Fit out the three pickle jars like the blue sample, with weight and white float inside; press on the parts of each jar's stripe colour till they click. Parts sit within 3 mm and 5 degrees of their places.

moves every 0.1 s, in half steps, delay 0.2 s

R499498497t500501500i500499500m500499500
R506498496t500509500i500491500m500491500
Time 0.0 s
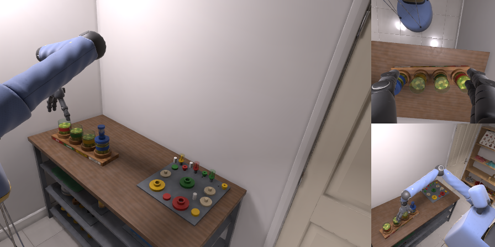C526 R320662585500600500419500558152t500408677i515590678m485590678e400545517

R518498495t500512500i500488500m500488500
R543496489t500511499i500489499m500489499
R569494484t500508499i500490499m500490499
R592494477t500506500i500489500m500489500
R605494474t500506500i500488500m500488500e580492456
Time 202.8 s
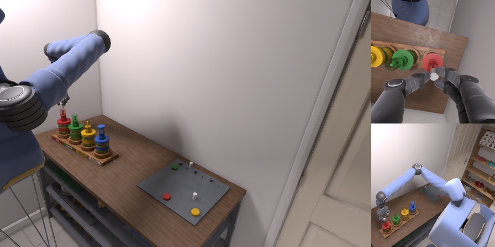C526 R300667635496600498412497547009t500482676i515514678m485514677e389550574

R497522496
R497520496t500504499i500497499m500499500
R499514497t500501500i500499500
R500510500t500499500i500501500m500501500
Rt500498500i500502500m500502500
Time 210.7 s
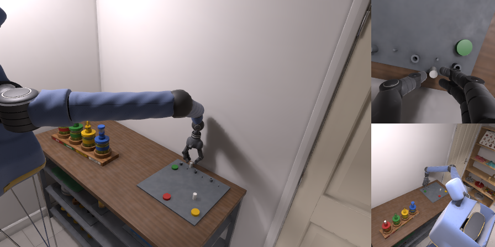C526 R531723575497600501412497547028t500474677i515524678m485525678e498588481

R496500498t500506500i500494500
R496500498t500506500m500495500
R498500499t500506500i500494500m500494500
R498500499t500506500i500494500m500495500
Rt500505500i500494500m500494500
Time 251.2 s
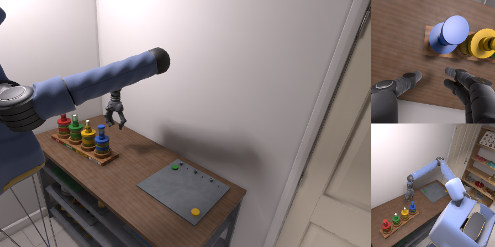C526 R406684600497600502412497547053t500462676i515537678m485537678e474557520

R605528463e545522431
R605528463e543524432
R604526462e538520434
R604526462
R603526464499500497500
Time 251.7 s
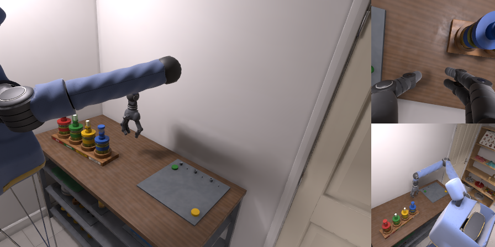C526 R437693590497600501412497547053t500462676i515537678m485537678e486562502

R604528462
R605528465e525522446
R605526465e527536442
R605524465e527544438
R606528461
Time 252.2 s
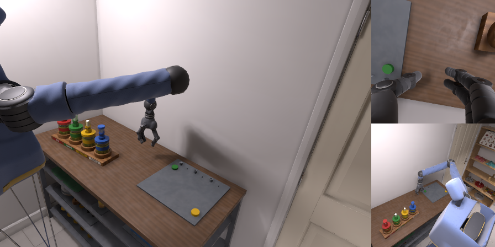C526 R465701582498600501412497547053t500462676i515537678m485537678e494568486

R605528463
R603528464
R598538464
R592548468e511546472
R568558477e508556488
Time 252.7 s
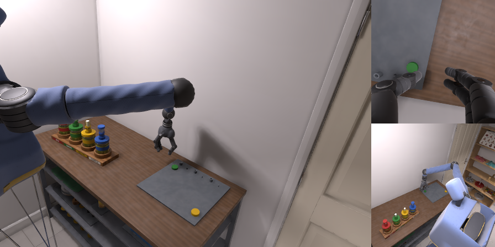C526 R493710572497600501412497547053t500462676i515537678m485537678e499577473

R543562483e504548502
R519548491
R504530497
R496510500
R495502497
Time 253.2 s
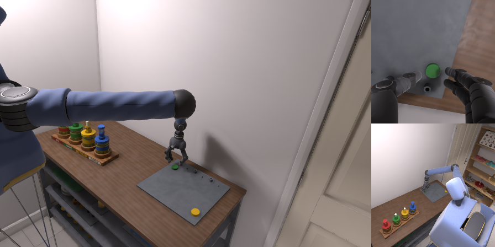C526 R505723569498600501412497547053t500462676i515537678m485537678e500586471

R496500498
hold
hold
hold
hold
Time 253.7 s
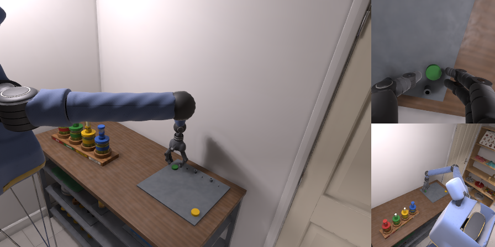C526 R504724569498600501412498547053t500462676i515537678m485537678e500586471

hold
R496494500
hold
hold
R496496498
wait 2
R498506499
R498516499499500502500
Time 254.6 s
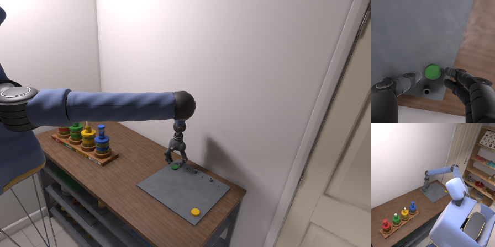C526 R504724569498600501412498547053t500462676i515537678m485537678e500586471

R498520499
R500516500
R498510499
R498504499t500504500i500496500m500496500
R496502498t500512500i500488500m500488500
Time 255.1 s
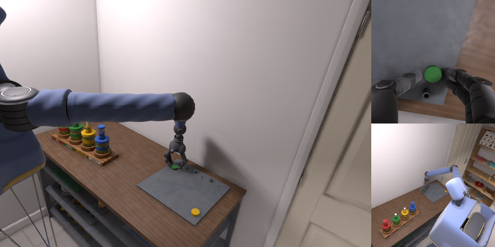C526 R504729569497600501412497547053t500462676i515537678m485537678e500589473

Rt500501500i500499500m500499500
R496500498t500504499i500497499m500497499
R498500499t500507498i500495499m500494499
R498500499t500512497i500491498m500491498
Rt500509498
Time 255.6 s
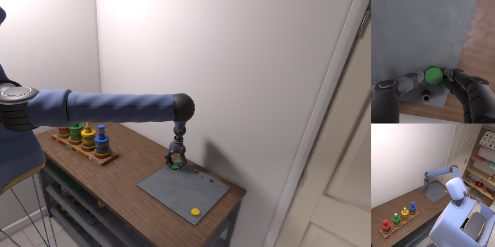C526 R504730569497600501412497547038t500470676i515530677m485530677e500589473

hold
Rm500493499
Ri500493499
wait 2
R496486498
R493470501
R474448508e499476502
R452434513
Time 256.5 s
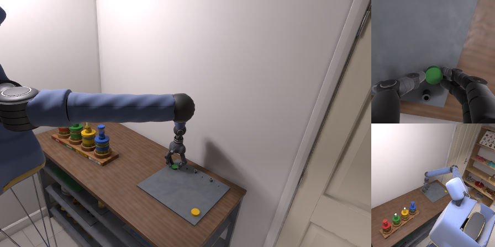C526 R504728569497600501412497547034t500471676i515528678m485528678e500588472

R425430520
R407440525
R398448530e491480533
R395456531e490480535
R393458530e489482539
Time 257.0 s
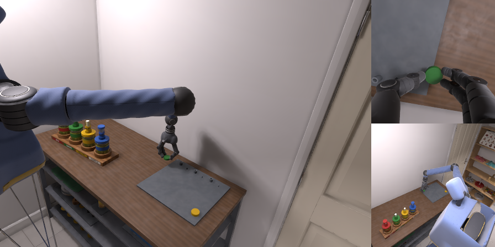C526 R483711575498600501412498547034t500471676i515528678m485528678e499581475

R394456528e487486542
R393454530e485482546
R394456528e483484551
R393456530e483486551
R395456531e478482556
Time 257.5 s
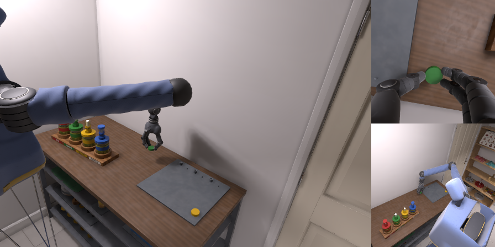C526 R458702582498600501412498547034t500471676i515528678m485528678e495575486

R394460528e475482559
R393458530e476484557
R393456530e471484562
R395456531e469482563
R393458530500500500500e463476565
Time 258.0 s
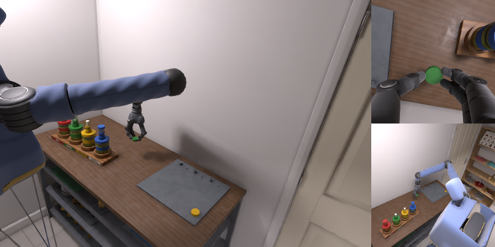C526 R429690590498600501412498547034t500471676i515528678m485528678e488570502

R394458528e450450569
R393456530e446442568
R394456528e447460566
R394458528e452478561
R396458529e450482560
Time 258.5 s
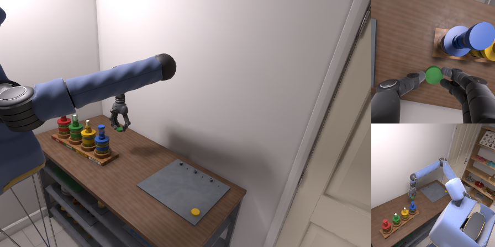C526 R404681597498600501412498547034t500471676i515528678m485528678e474558521

R393460530e444482562
R391462531e442484563
R391464531502502501500e438486562
R392468529e432480561
R390470528e418454557
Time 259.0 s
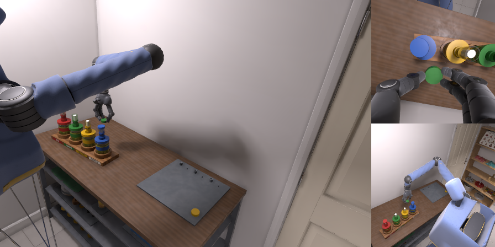C526 R377671605498600501412498547034t500471676i515528678m485528678e458553538

R389472530e412454556
R389476530e415476555
R389484530e421498556
R391490531e419504555
R392494529e420510553
